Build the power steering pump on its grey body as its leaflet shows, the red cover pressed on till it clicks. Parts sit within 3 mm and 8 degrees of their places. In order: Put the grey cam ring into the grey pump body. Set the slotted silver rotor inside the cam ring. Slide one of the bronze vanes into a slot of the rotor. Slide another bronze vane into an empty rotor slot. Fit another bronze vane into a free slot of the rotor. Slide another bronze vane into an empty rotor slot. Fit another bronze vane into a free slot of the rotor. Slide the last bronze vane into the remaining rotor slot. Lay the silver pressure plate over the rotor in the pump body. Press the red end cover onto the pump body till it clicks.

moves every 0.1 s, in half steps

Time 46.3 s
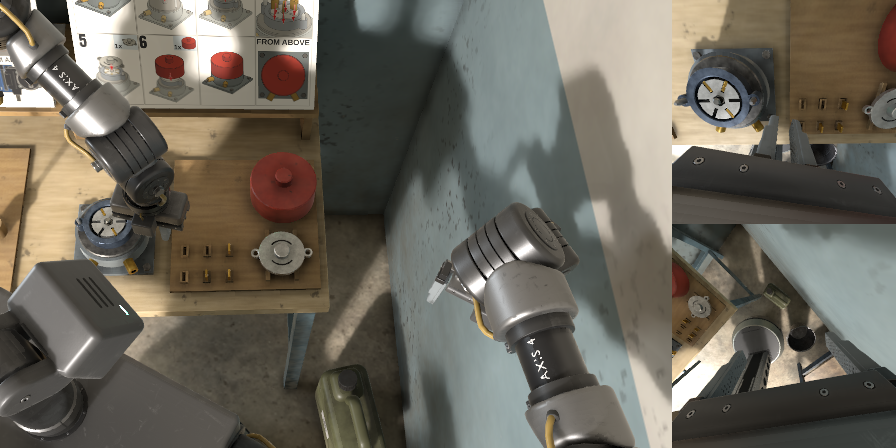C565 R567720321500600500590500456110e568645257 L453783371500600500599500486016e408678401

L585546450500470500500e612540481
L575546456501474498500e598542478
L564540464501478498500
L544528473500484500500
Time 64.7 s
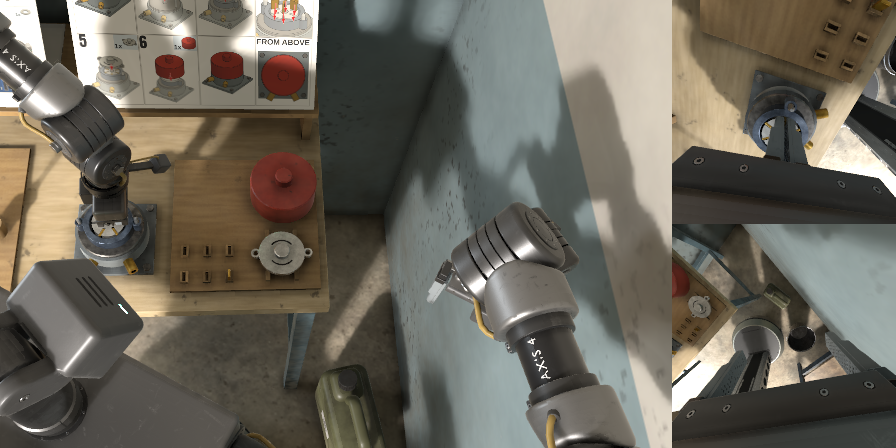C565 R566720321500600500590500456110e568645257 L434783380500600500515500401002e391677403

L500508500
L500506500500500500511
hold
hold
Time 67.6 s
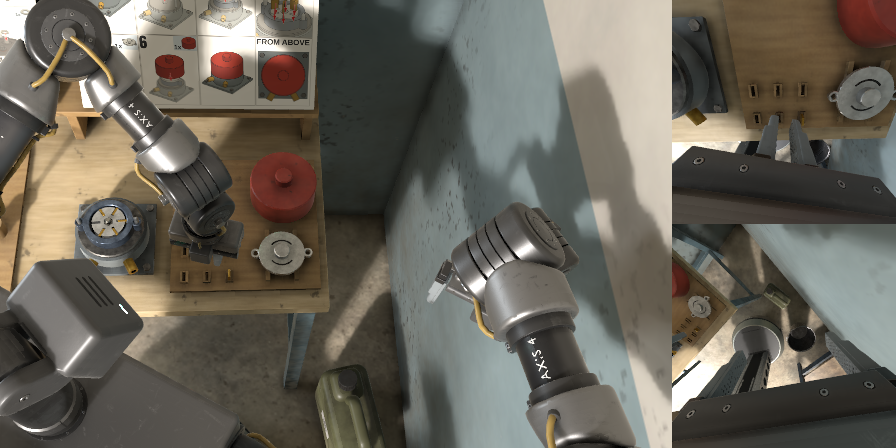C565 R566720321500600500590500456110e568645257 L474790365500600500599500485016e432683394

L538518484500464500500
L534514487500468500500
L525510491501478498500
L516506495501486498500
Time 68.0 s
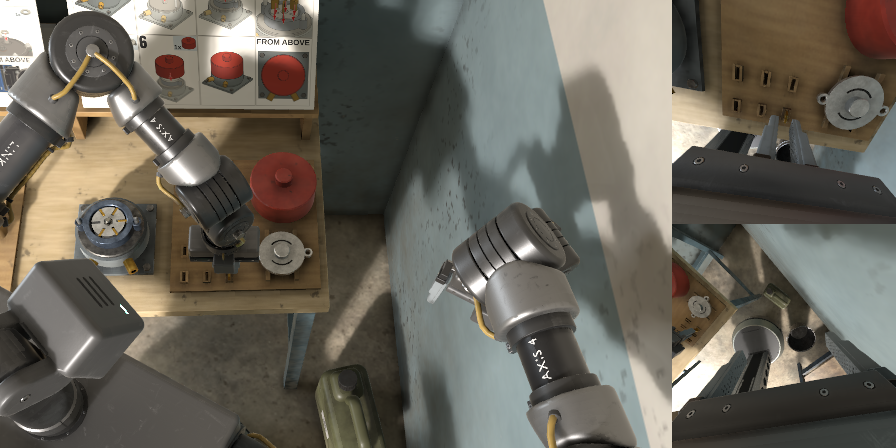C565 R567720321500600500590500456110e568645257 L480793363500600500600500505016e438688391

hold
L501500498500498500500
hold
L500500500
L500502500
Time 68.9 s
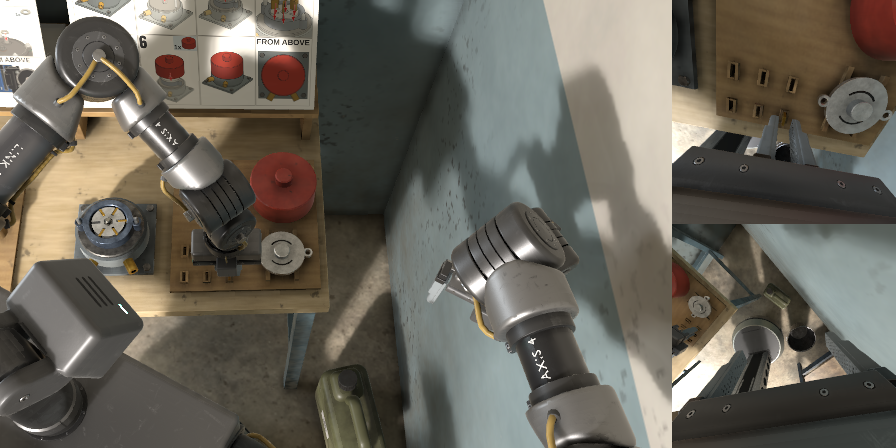C565 R566720321500600500590500456110e568645257 L481796362500600500600500507016e440690391

L498520499e504508500
L500512500
hold
hold
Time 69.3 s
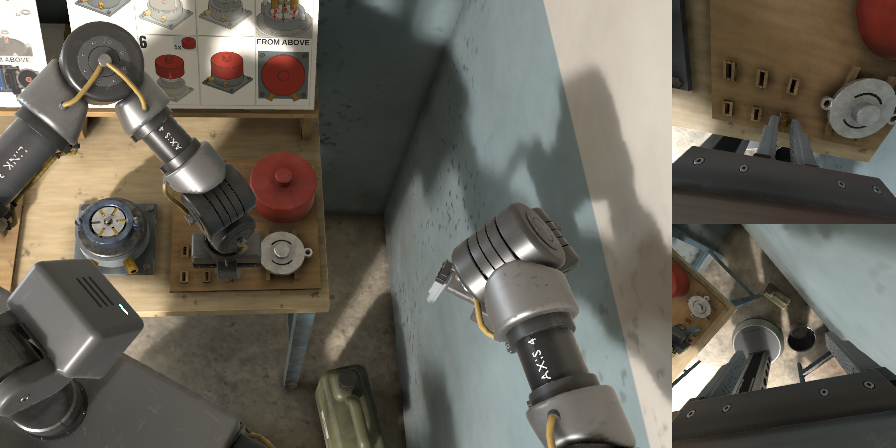C565 R567720321500600500590500456110e568645257 L481798362500600500600500507016e441692391

L500500500500500500483
hold
hold
hold
hold
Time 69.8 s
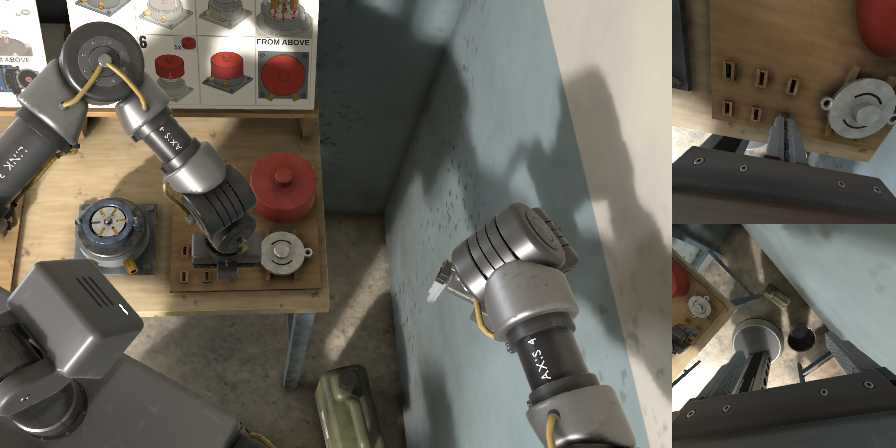C565 R567720321500600500590500456110e568645257 L481798362500600500600500507002e441692391

L498492499
L498484499
L497472501500502500500
L494462503500506500500
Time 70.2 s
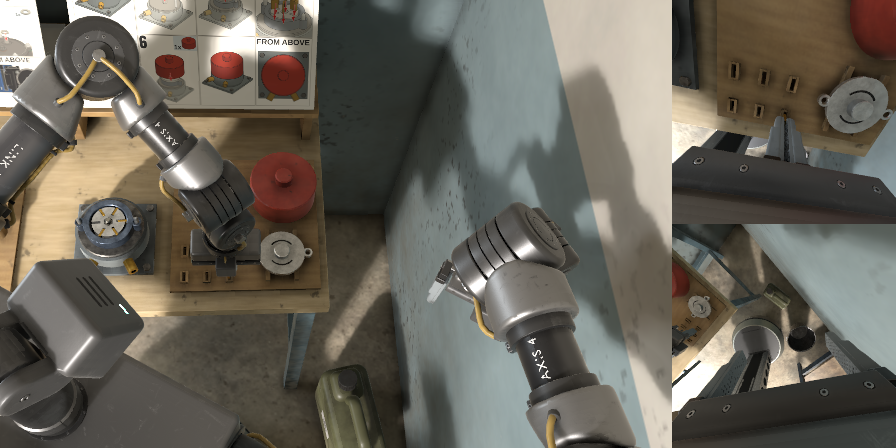C565 R567720321500600500590500456110e568645257 L480795362500600500600500507002e440689391

L482460504500514500500
L471466507500520500500
L458474511500528500500
L450480514499536502500
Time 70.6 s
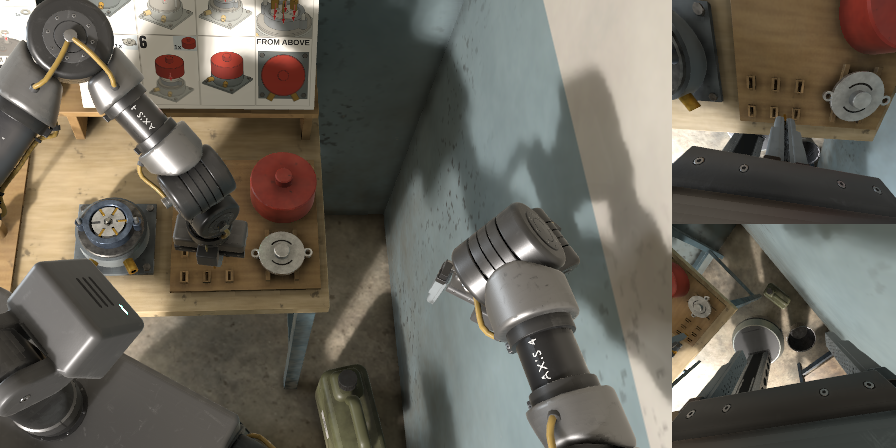C565 R567720321500600500590500456110e568645257 L473787364500600500599500489002e433682393

L447482515499538502500
L447484515500538500500
L447484515500538500500e450476512
L447484515500538500500e451476510
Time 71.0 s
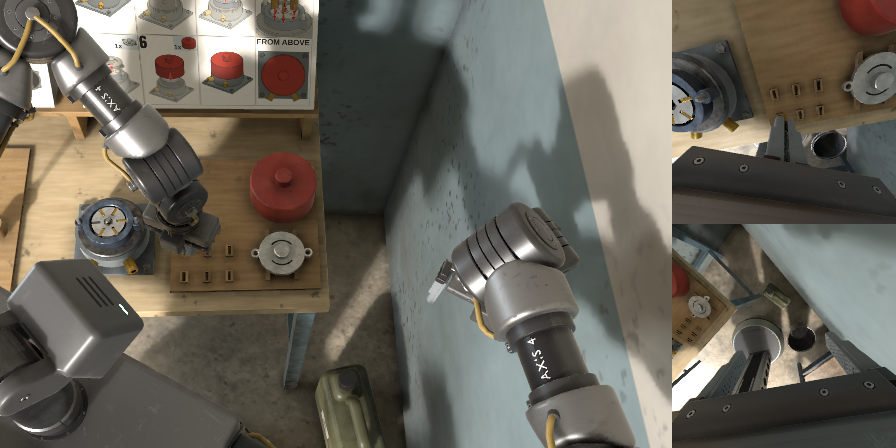C565 R567720321500600500590500456110e568645257 L462784367500600500592500461002e423678396

L448482513500538500500e449478511
L447484515500538500500e447482510
L447484515499538502500
L447484515499538502500
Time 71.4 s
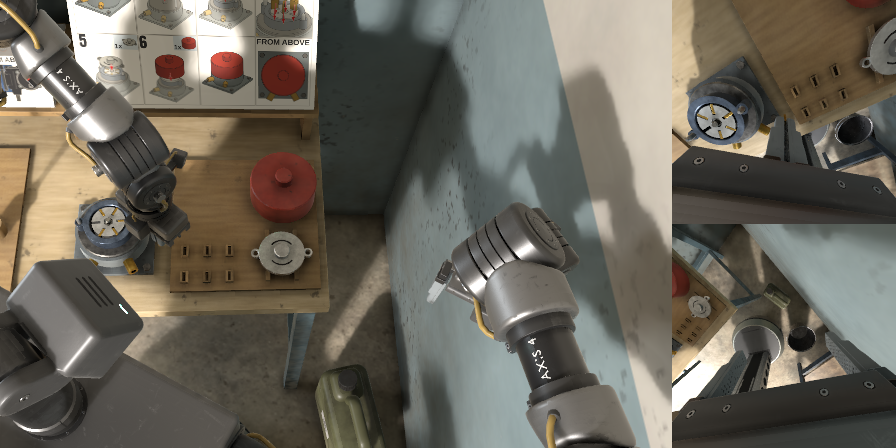C565 R567720321500600500590500456110e568645257 L451780370500600500577500436002e411674398

L447482515500538500500
L447484515500538500500
L447486515500538500500
L447488515500538500500
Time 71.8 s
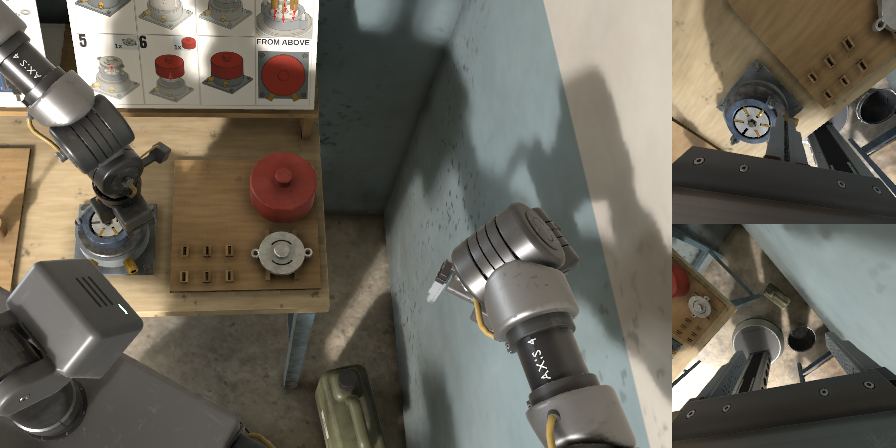C565 R566720321500600500590500456110e568645257 L441777373500600500559499419002e398672400

L447490515502538501500
L447492515502538501500
L448496513500538500500e439500499
L450502512499536502500e443504501
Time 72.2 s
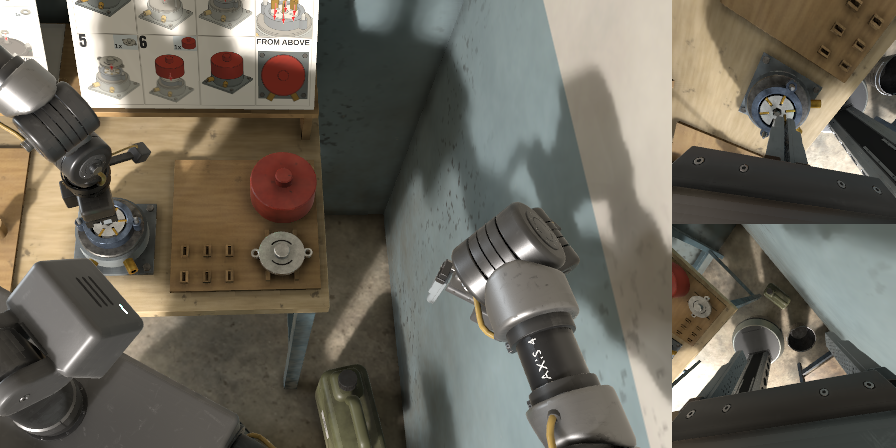C565 R567720321500600500590500456110e568645257 L429776376501600500534500406002e384672400

L460510511499532502500e462502498
L472518510500526500500e489486492
L486518506500516500500e503490495
L495514502500508500500e500510504
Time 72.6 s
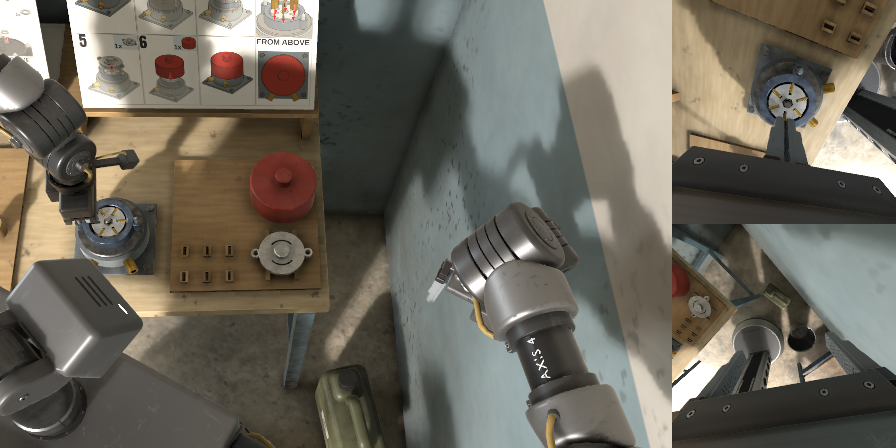C565 R567720321500600500590500456110e568645257 L423779378500600500515500401002e380671399

L500508500500504500500e499514506
hold
hold
hold
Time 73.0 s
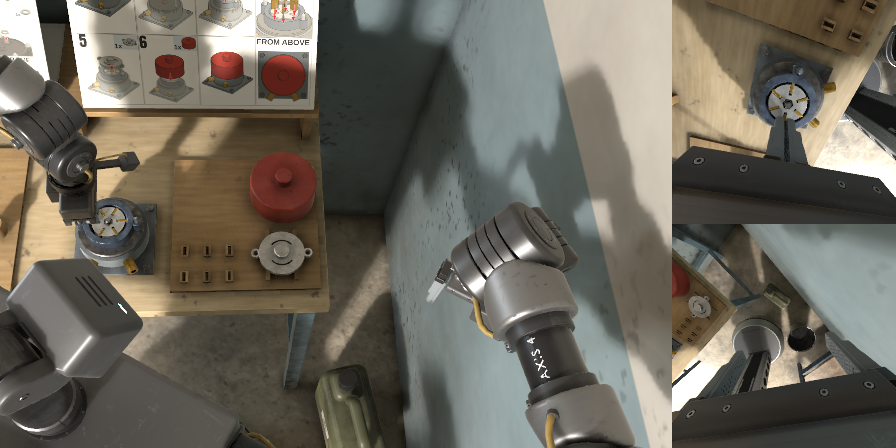C565 R566720321500600500590500456110e568645257 L423780378500600500514500401002e379673400

hold
L498502499500498500500
L498504499
L498506499
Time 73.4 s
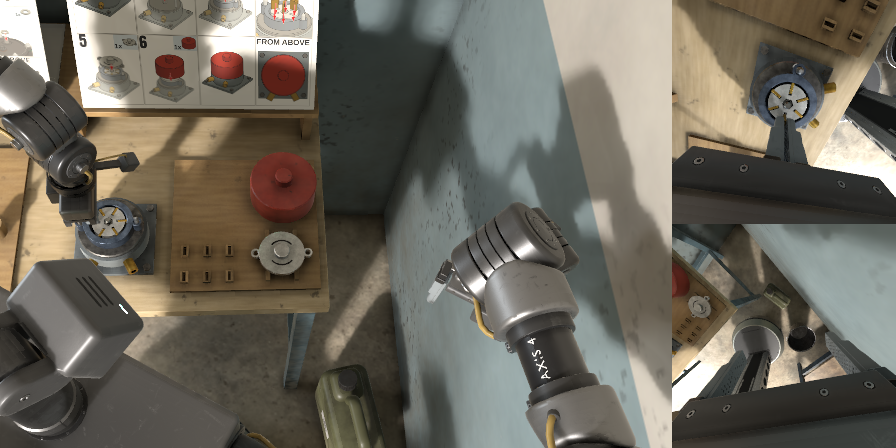C565 R566720321500600500590500456110e568645257 L423780378500600500515500401002e379673400

L500504500e496516507
L500504500e495520509
L500504500e495518509
L500504500e497512505
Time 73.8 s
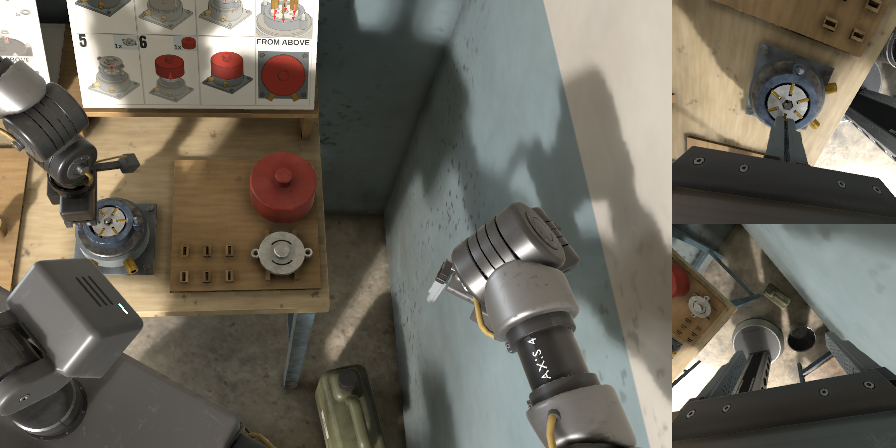C565 R566720321500600500590500456110e568645257 L423781378500600500515500401002e379676402

L500506500
L500508500
L500508500
L500510500
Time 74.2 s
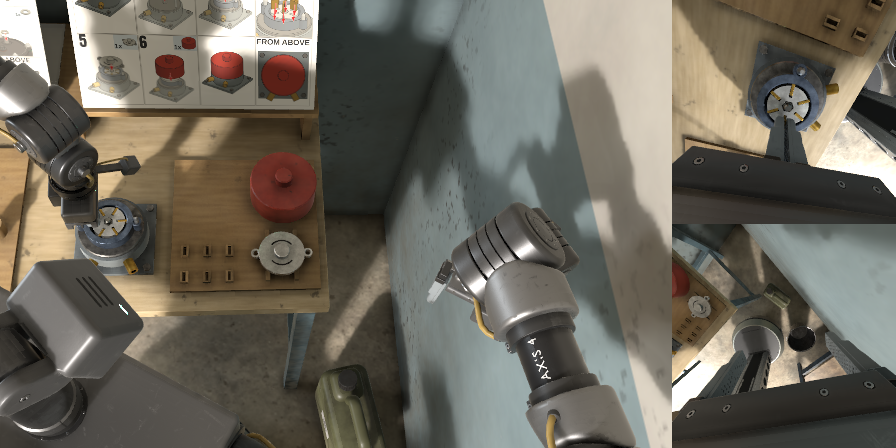C565 R567720321500600500590500456110e568645257 L423783378500600500515500401002e379678403

L500510500
L500508500
L500506500500500500511
hold
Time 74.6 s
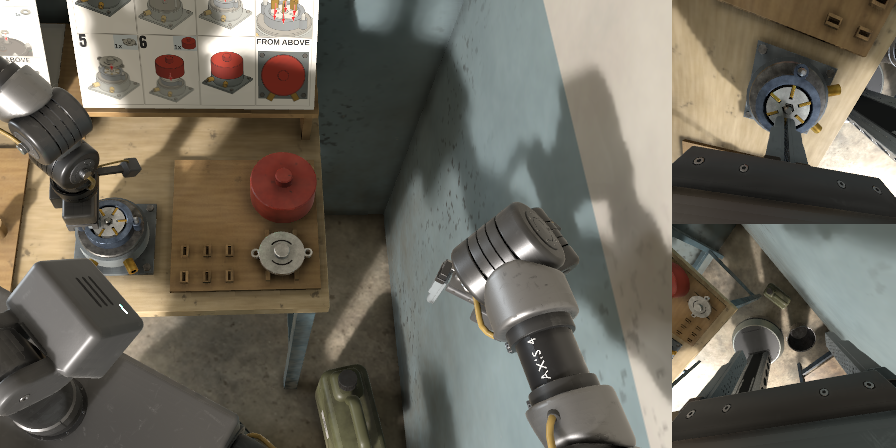C565 R567720321500600500590500456110e568645257 L423785378500600500515500401002e380680404

hold
hold
hold
hold
L500494500
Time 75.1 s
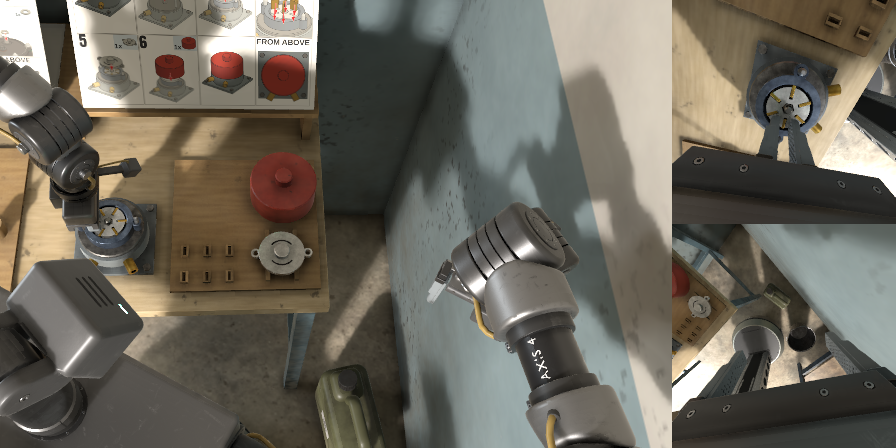C565 R566720321500600500590500456110e568645257 L423785378500600500515500401013e380680404

L501488498
L513480498
L529476497
L551476498
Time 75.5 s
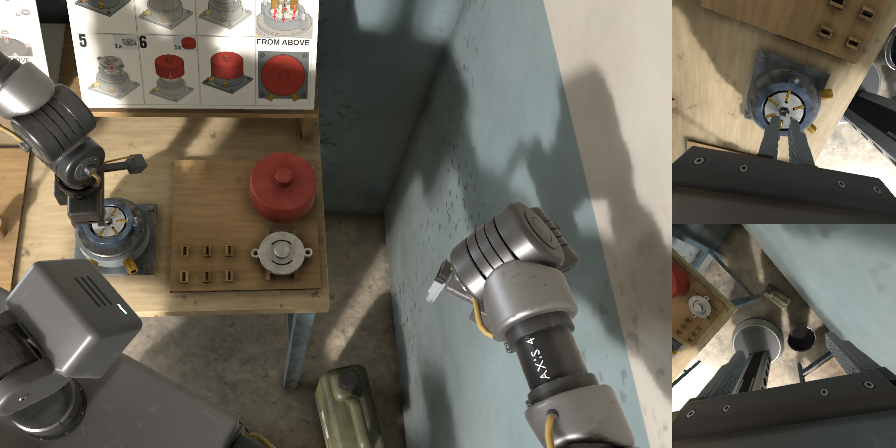C565 R566720321500600500590500456110e568645257 L426781378500600500515500401013e382676402

L573480496500498500530
L593490495e592484488
L608500494500500500500
L612508494
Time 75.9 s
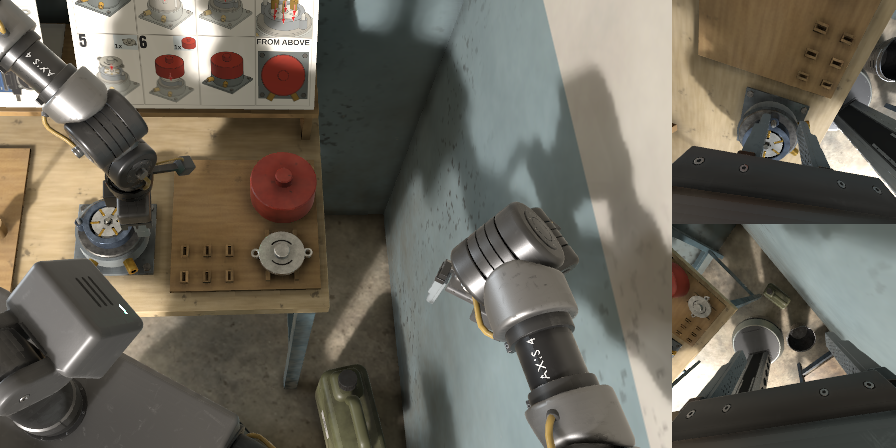C565 R567720321500600500590500456110e568645257 L447779377500600500515500401043e400673400

L610512493
L608518494
L609524495e599524476
L608526494
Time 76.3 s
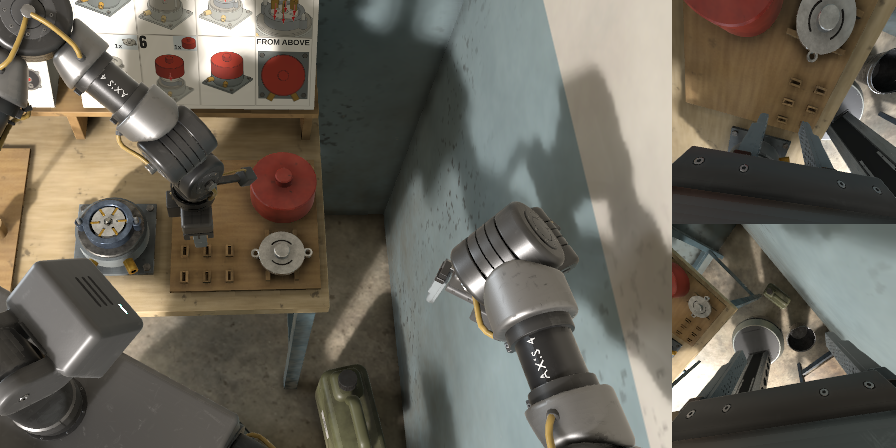C565 R566720321500600500590500456110e568645257 L468782376499600500515500401043e421678396

L608526494
L608526494
L607528496
L592524497
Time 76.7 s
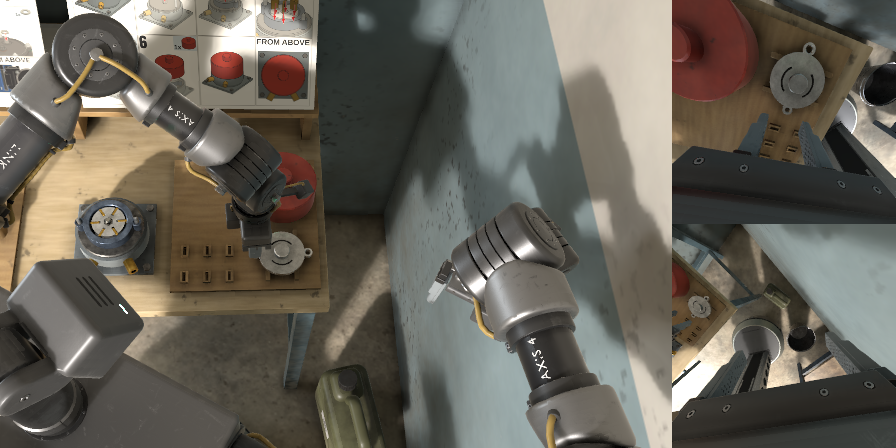C565 R567720321500600500590500456110e568645257 L491788374499600499515499401043e440686389

L576520498
L553512499
L532506499
L513504500
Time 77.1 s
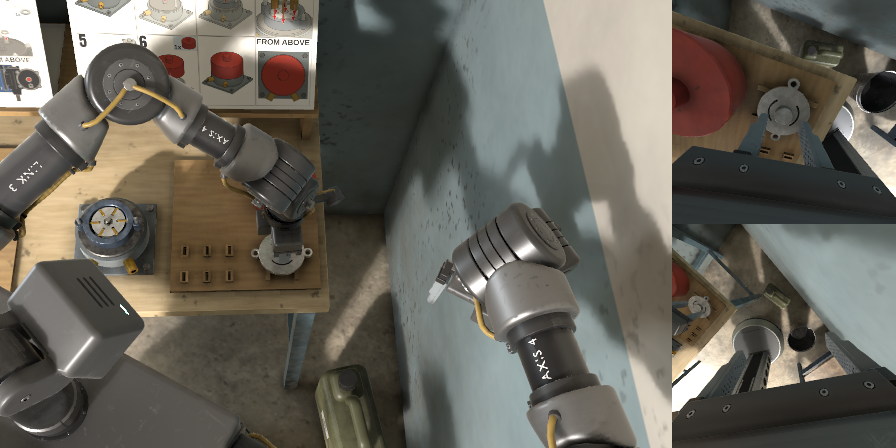C565 R567720321500600500590500456110e568645257 L503791374500600500515500401043e450690383

hold
hold
hold
L500502500
L500508500
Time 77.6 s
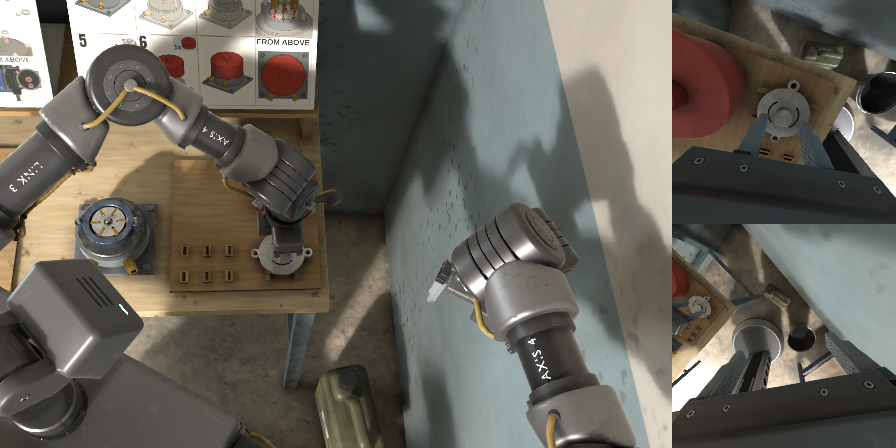C565 R567720321500600500590500456110e568645257 L504792374500600500515500401043e450691383

L500516500
L499522502
L499524502503500499500
L498522499
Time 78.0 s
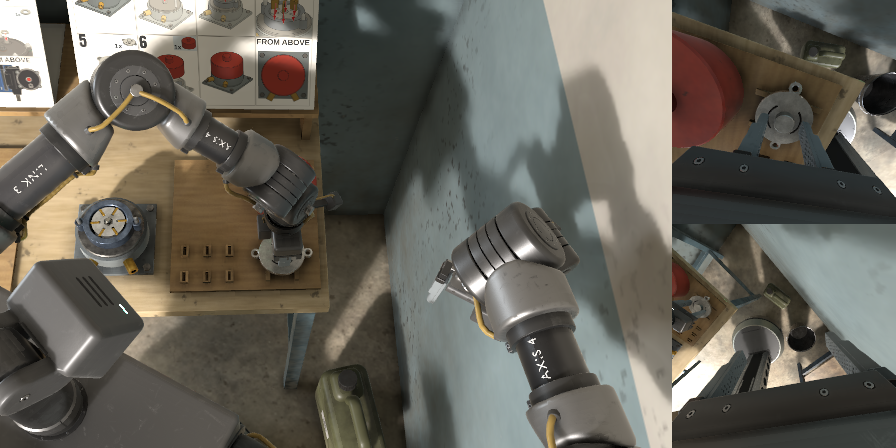C565 R567720321500600500590500456110e568645257 L504796374500600500515500401043e451694383

L498516499
L500508500
L500504500
hold
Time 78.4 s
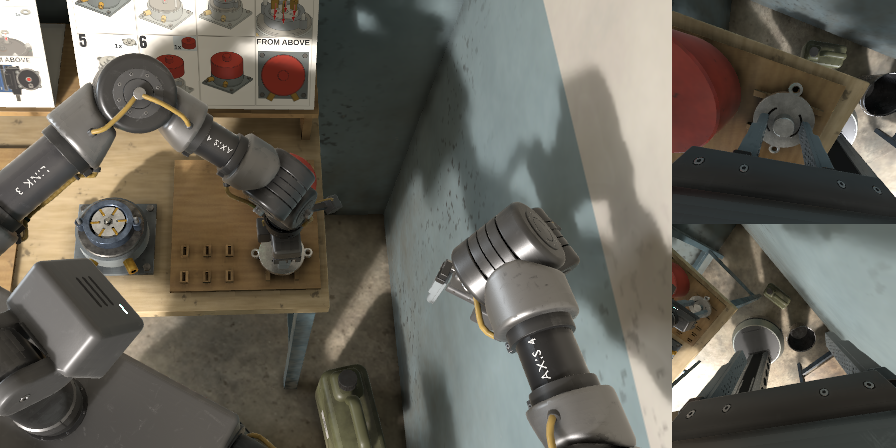C565 R567720321500600500590500456110e568645257 L504798374500600501515501401043e451695383

L500500500
L500498500500500500460
L500500500500500500460
L500500500500500500460
L500500500500500500472
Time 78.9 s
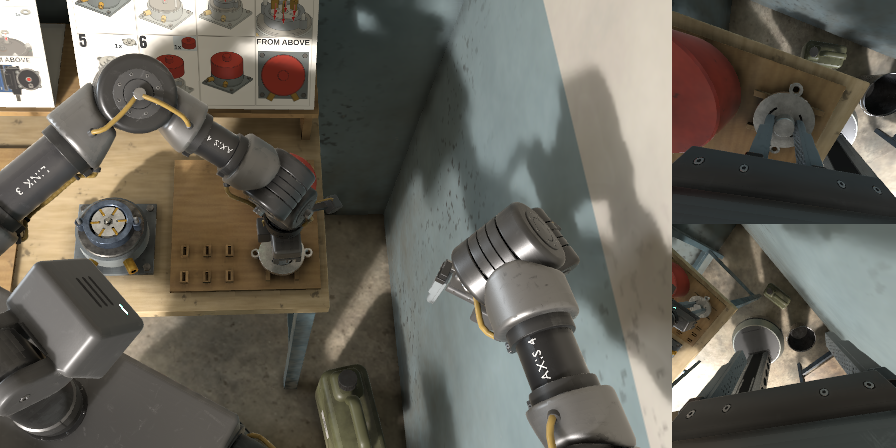C565 R567720321500600500590500456110e568645257 L504798374500600501515501401027e452696383

hold
L498494499
L494488499
L481478501e483472507
L464470504
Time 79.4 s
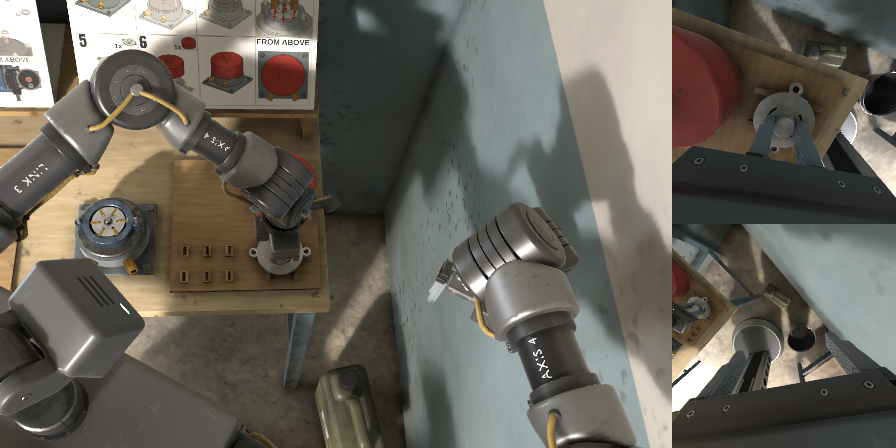C565 R567720321500600500590500456110e568645257 L503797374500600501515501401027e450693384

L441458505
L422454506
L408454507
L399456507
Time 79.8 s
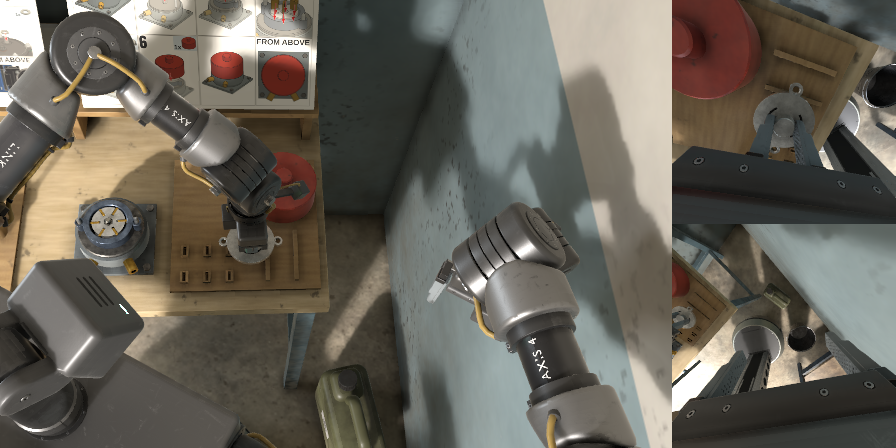C565 R567720321500600500590500456110e568645257 L489789375501600501515501401027e437684391

L394456507
L392458506
L392462506e405460522
L392466506e403464516
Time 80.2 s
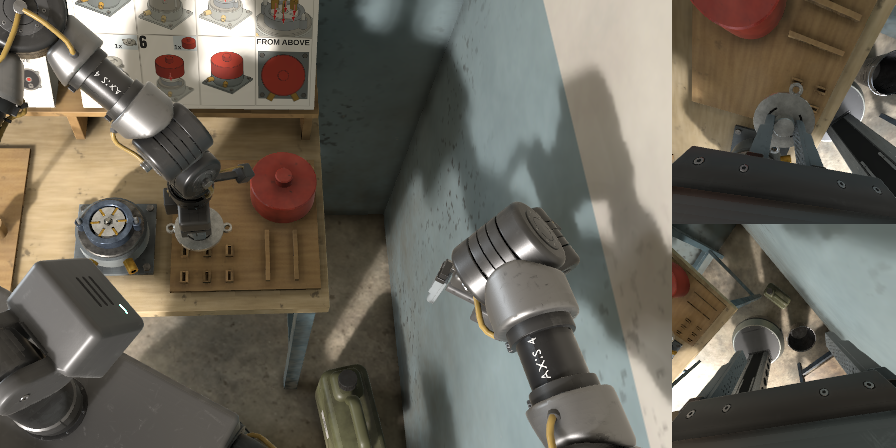C565 R567720321500600500590500456110e568645257 L465779376501600501515501401027e417676397

L392474508e399472514
L392484508e398482513
L394494507e401494511
L401500506e407500509
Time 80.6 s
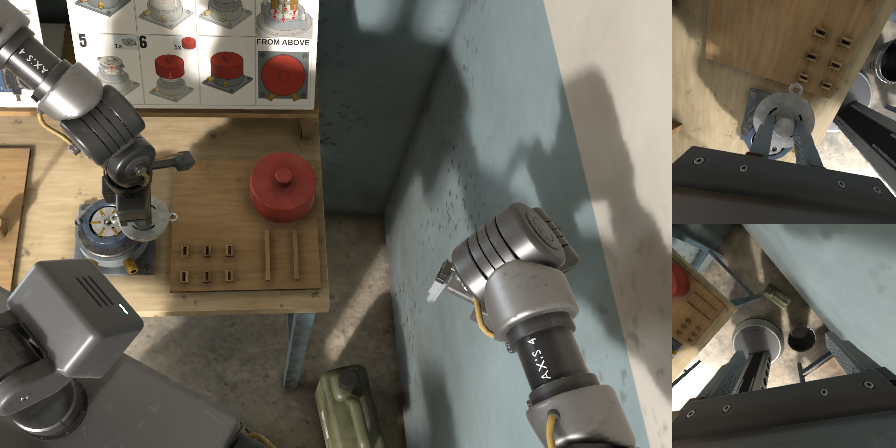C565 R567720321500600500590500456110e568645257 L445776378501600501515501401027e395672400

L422504506e426506506
L444506504e445508505
L465508502e469508504
L484506500e487506502
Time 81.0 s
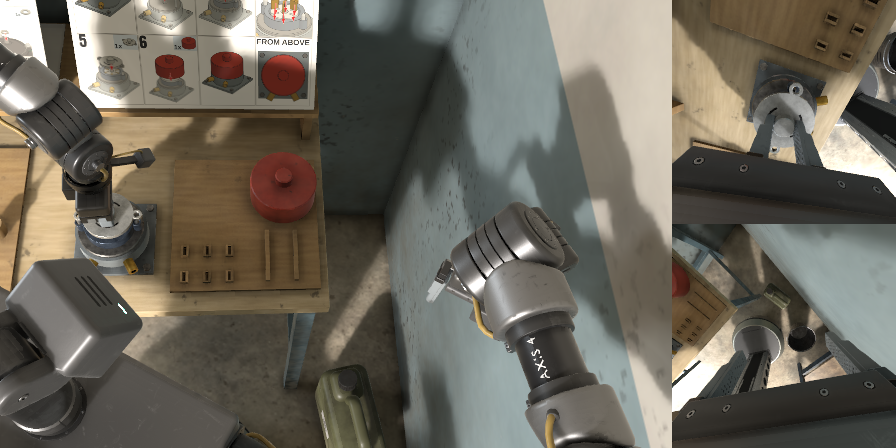C565 R566720321500600500590500456110e568645257 L429778379500600501515501401027e383674401

Le497502501
hold
hold
L500498500
L498502499
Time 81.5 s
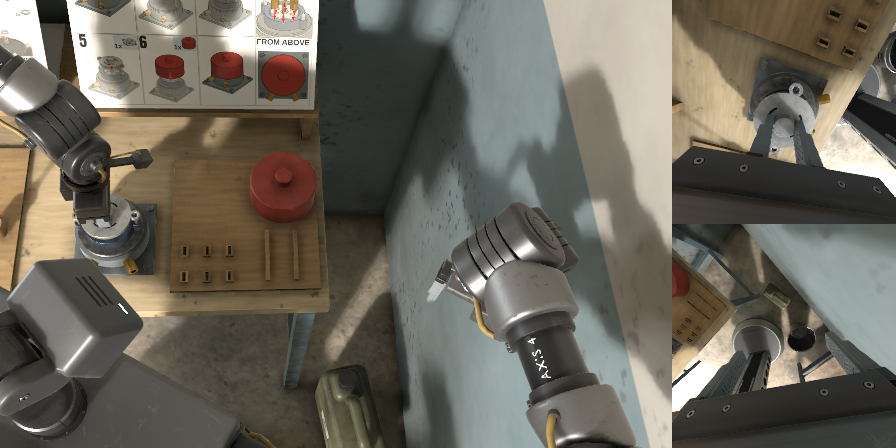C565 R566720321500600500590500456110e568645257 L428778379500600501515501401027e383674401

L498504499
L498504499
L500504500
L501504498
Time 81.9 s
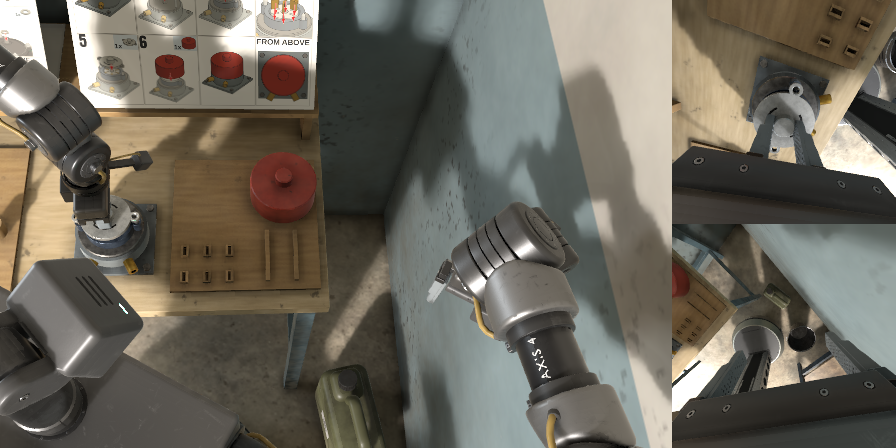C565 R566720321500600500590500456110e568645257 L428780379500600501515501401027e383675402

L501506498
L500508500
L500508500
L498508499
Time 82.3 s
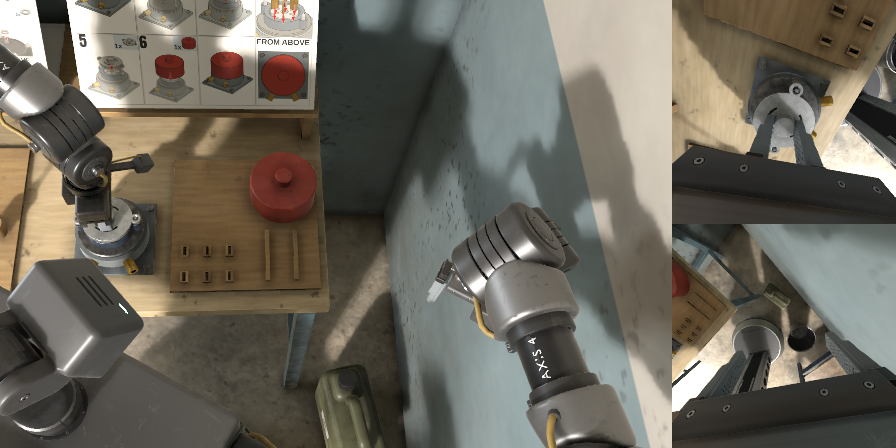C565 R567720321500600500590500456110e568645257 L428782379500600501515501401027e384677403

L498508499500500500511
hold
hold
L500500500
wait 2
